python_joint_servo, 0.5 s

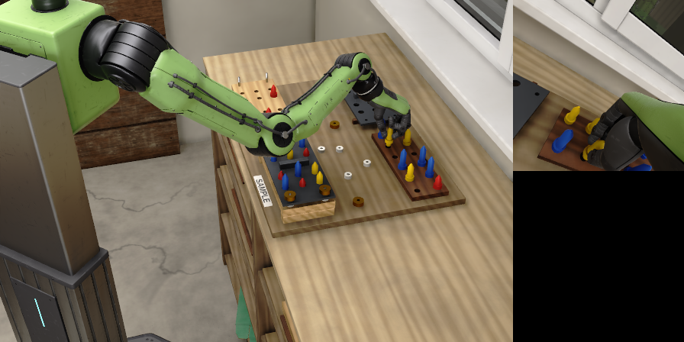R joints 33 31 68 -78 45, 596 -491 75, 0 0 -100, 54 -84 0, 6, tips 15 34 125, 24 55 126, 6 56 125, -10 40 63. Torso joints 815. Base. Camera -805 -963 1060, 68 42 -60, 50 -86 -4
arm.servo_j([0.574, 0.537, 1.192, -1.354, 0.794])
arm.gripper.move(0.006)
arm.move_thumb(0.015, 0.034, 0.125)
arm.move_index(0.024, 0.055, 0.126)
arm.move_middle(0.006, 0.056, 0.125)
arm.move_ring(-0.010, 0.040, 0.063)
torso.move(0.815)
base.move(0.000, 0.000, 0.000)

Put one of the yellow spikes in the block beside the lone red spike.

arm.servo_j([0.531, 0.453, 1.476, -1.523, 0.678])
arm.gripper.move(0.000)
arm.move_thumb(0.016, 0.039, 0.123)
arm.move_index(0.023, 0.052, 0.125)
arm.move_middle(0.006, 0.055, 0.125)
arm.move_ring(-0.010, 0.040, 0.062)
